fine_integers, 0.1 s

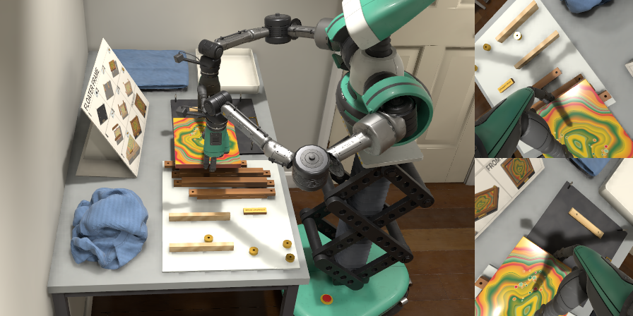R 534 -159 120, 4 69 -72, -3 -72 -69, 96, tips 15 -12 123, 24 106 124, 6 106 125, -10 41 66, -22 39 59. L 538 31 128, 0 -70 -71, 0 -71 70, 96, tips 15 12 123, 23 -103 125, 6 -106 125, -10 -40 67, -21 -39 59. Base. Camera 721 1500 1300, -14 -76 -63, -99 13 7
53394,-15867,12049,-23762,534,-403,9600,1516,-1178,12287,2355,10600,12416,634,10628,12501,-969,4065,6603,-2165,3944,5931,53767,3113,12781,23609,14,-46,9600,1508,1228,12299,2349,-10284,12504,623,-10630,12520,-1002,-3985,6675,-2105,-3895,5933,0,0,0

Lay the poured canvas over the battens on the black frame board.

52414,-19734,12021,-23644,474,-274,8789,1552,-1158,12299,2313,10338,12505,642,9640,12631,-970,4068,6616,-2148,3943,5934,52556,-1654,12959,23449,38,-96,8681,1505,1198,12309,2283,-9108,12756,620,-10608,12531,-1019,-4021,6653,-2104,-3877,5987,-7,8,0
